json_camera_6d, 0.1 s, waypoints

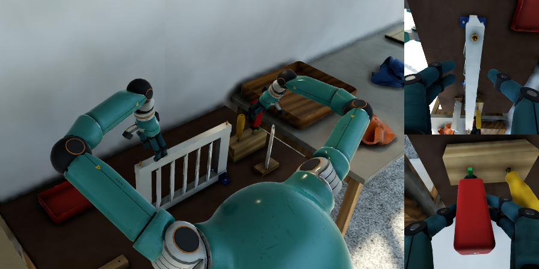R 222 -86 1814, -37 49 79, -75 34 -56, 36, tips 0 -26 144, 12 27 146, -12 27 146. L -155 50 1409, 8 72 69, -65 -48 59, 48, tips 0 33 146, 12 -32 146, -12 -32 146. Base. Camera 1935, 6 -80 -60
{"right": {"position": [0.222, -0.086, 1.814], "rotation": [0.545, 0.801, -0.248, -0.753, 0.338, -0.564], "gripper": 0.036, "thumb": [0.000, -0.026, 0.144], "index": [0.012, 0.027, 0.146], "middle": [-0.012, 0.027, 0.146]}, "left": {"position": [-0.155, 0.050, 1.409], "rotation": [-0.757, 0.491, -0.431, -0.649, -0.485, 0.586], "gripper": 0.048, "thumb": [0.000, 0.033, 0.146], "index": [0.012, -0.032, 0.146], "middle": [-0.012, -0.032, 0.146]}, "base": [0.000, 0.000, 0.000]}

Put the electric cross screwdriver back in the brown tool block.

{"right": {"position": [0.222, -0.087, 1.813], "rotation": [0.545, 0.801, -0.247, -0.754, 0.339, -0.563], "gripper": 0.022, "thumb": [0.000, -0.023, 0.143], "index": [0.012, 0.025, 0.146], "middle": [-0.012, 0.025, 0.146]}, "left": {"position": [-0.155, 0.050, 1.408], "rotation": [-0.757, 0.498, -0.424, -0.648, -0.490, 0.583], "gripper": 0.048, "thumb": [0.000, 0.033, 0.146], "index": [0.012, -0.032, 0.146], "middle": [-0.012, -0.032, 0.146]}, "base": [-0.001, 0.000, 0.000]}
